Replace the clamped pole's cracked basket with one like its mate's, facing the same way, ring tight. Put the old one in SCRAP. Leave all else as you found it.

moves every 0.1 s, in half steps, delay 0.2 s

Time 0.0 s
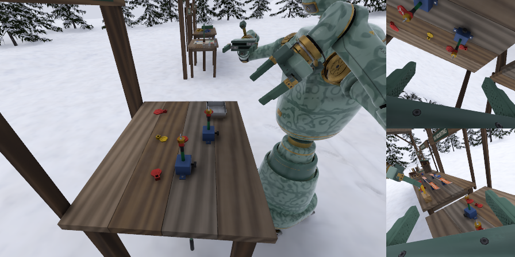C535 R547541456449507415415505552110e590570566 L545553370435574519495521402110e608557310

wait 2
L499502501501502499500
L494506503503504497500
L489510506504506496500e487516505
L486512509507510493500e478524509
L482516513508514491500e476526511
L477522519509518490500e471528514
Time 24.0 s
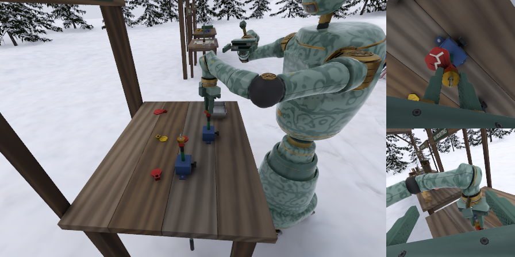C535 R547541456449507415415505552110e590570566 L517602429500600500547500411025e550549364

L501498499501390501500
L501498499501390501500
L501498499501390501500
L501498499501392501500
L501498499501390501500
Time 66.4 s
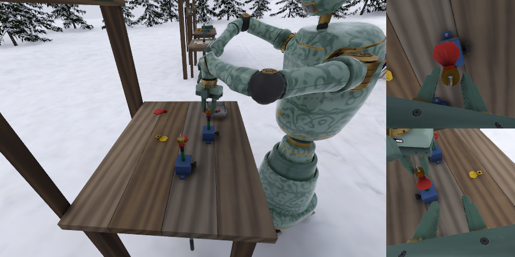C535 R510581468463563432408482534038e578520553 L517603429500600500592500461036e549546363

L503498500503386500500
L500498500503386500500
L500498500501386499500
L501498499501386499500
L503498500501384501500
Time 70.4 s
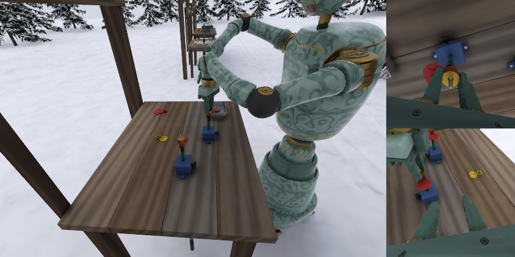C535 R510581468463563432408482534038e578520553 L517602429501600500425501434025e550562366

L499502499499516501500
hold
hold
L499502499499500501511
hold
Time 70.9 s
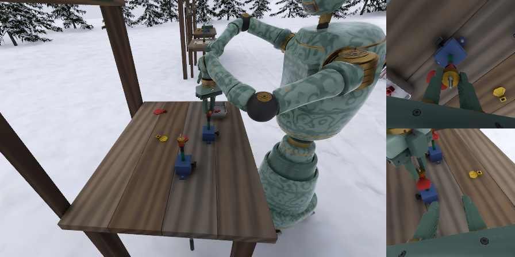C535 R510581468463563432408482534038e578520553 L517602429501600500411501454025e551565367

hold
hold
L503498503500484500500
L501498501500444500500
L501500499501410501500
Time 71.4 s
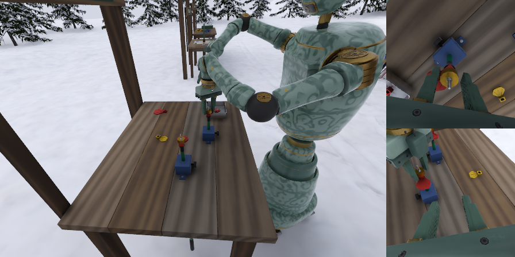C535 R510581468463563432408482534038e578520553 L517603429500600500413500451036e550564367

L501498499501396501500
L501498499501396501500
L501498499501396501500
L501498499501394501500
L501498501503394500500
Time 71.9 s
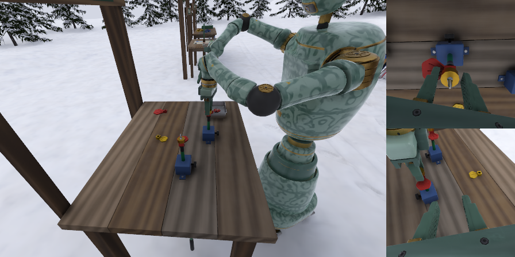C535 R510581468463563432408482534038e578520553 L517603429500600500483500401036e550557364

L501498501503396500500
L501498499500396500500
L501498499500394500500
L500498500501394501500e499480501
L501498499503396500500
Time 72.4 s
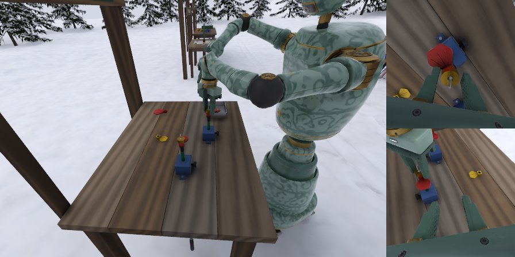C535 R510581468463563432408482534038e578520553 L517603429500600500571500430036e549549363

L501498499503396500500
L503498500501396499500
L501498501500396500500
L500498500501396501500
L501498499501396501500
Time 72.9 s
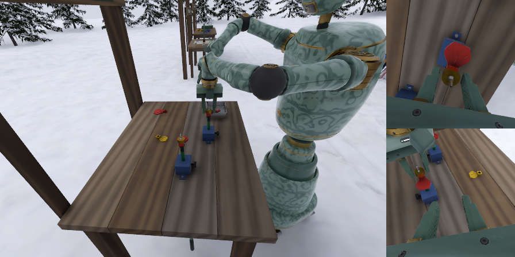C535 R510581468463563432408482534038e578520553 L517603429500600500599500517036e549542364

L503498500503396500500
L501498501503396500500
L501498501503412500500
L500500500500450500500
L501500499
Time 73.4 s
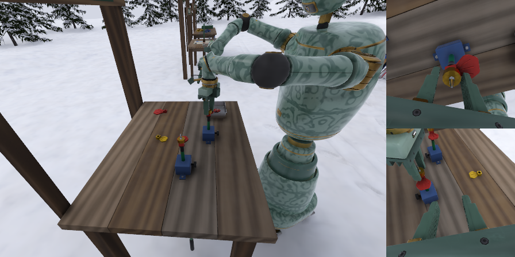C535 R510581468463563432408482534038e578520553 L517603429500600500547500588036e550535364

hold
L501498499500502500464
hold
L500498500500500500500
hold
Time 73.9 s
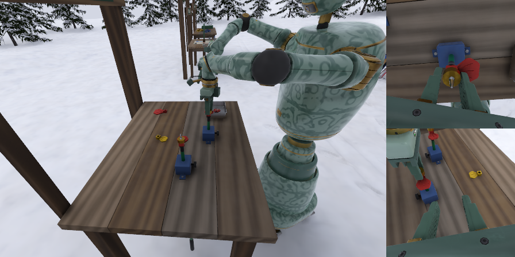C535 R510581468463563432408482534038e578520553 L517603429500600500541500591025e550535364

L499498499500516500500
L499498499499558501500
L499498499499594501500
L499498499499610501500
L499500499497610500500
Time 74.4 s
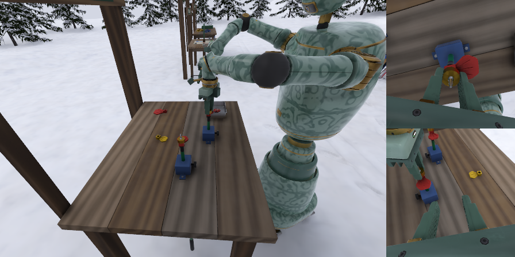C535 R510581468463563432408482534038e578520553 L517603429500600500571500571025e550538364

L499500499497610500500
L499500499497610500500
L500500500499610501500
L500500500499610501500
L500500500497610500500
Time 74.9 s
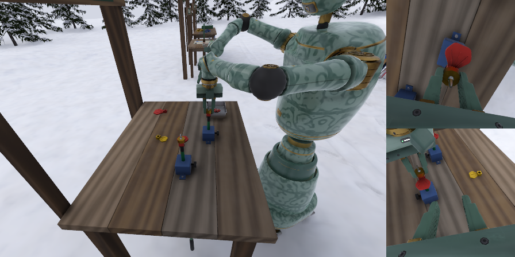C535 R510581468463563432408482534038e578520553 L517603429500600500598500478025e549546363

L501500499497612500500
L501500499499612501500
L501500499499610501500
L503500500499610501500
L501500499499610501500
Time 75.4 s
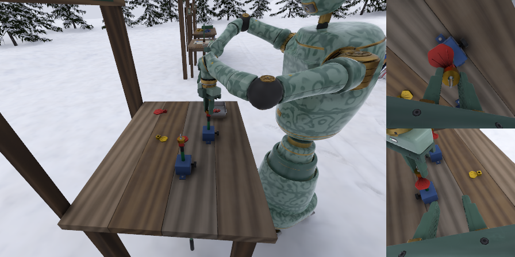C535 R510581468463563432408482534038e578520553 L517603429501600500534500406025e549553364

L501502499499612501500
L501502499497610500500
L503502497497610500500
L503502497497608500500
L503502497497596500500
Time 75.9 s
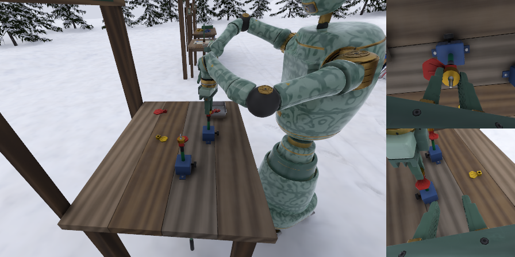C535 R510581468463563432408482534038e578520553 L517603429500600501439501421025e550561366

L501502496497582500500
L501502496497566500500
L500502497499548501500e503520508
L500502497499528501500
hold
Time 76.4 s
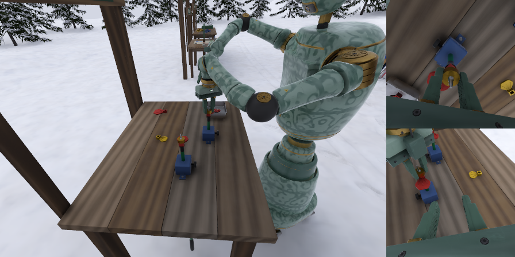C535 R510581468463563432408482534038e578520553 L517603429500600501404500474025e551566367

hold
L500502497499504501522
hold
hold
hold
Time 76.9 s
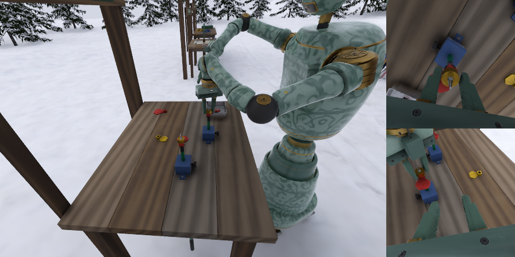C535 R510581468463563432408482534038e578520553 L517603429500600500402500479047e551567368

L501498501500500500500
L501482501
L503462500
L500442494502498504500
L497430486502494510500
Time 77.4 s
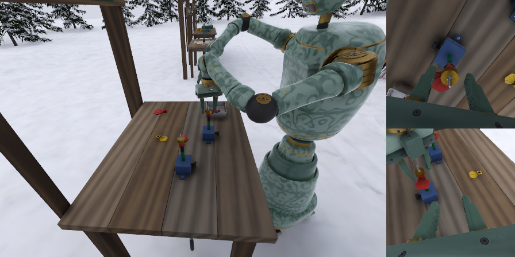C535 R510581468463563432408482534038e578520553 L517600429500600500402500479047e550564367

L488442472505490518500
L483468460507486525500
L478486453508484529500
L478490453508484529500
L478490453510484531500e528538455
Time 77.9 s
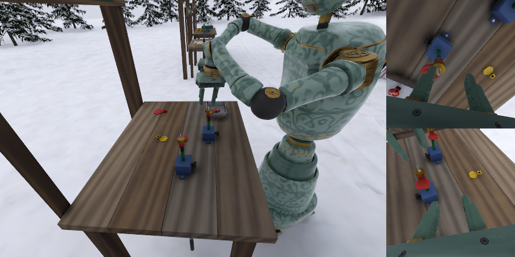C535 R510581468463563432408482534038e578520553 L513588421482598504406484469047e553560358

L478490453510482531500
L480490451507482531500
L480490451507484531500
L481490453508484532500
L480488451510484531500
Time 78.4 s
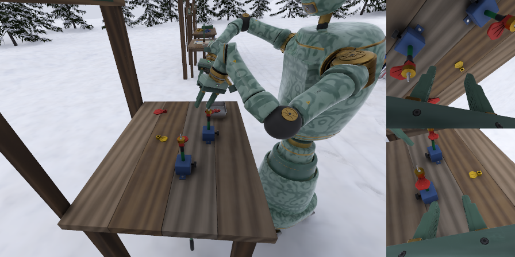C535 R510581468463563432408482534038e578520553 L507586409455589507420463453047e560569346

L480488451508484529500
L480488451507482531500e538530470
L481488455507484531500e539528473
L486488462507488525500e534520475
L490490469505490518500
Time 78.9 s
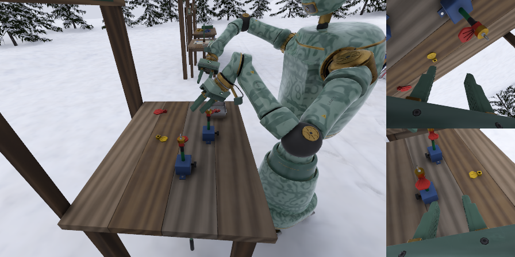C535 R510581468463563432408482534038e578520553 L501583396431572505441448439047e571576337

L493494478503492514500
L497496489
L498498496500498503500
hold
hold
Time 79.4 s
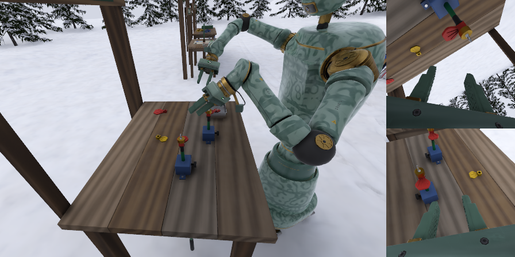C535 R510581468463563432408482534038e578520553 L499581391424564503450444434047e575578334

hold
hold
hold
hold
hold
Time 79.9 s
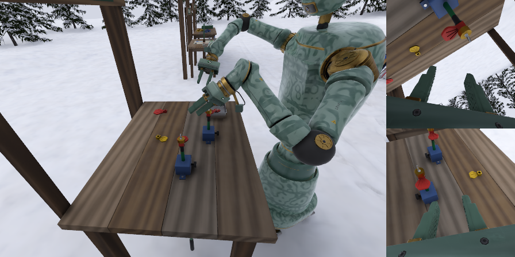C535 R510581468463563432408482534038e578520553 L499581391423564503450444434047e575578334

hold
hold
hold
hold
hold
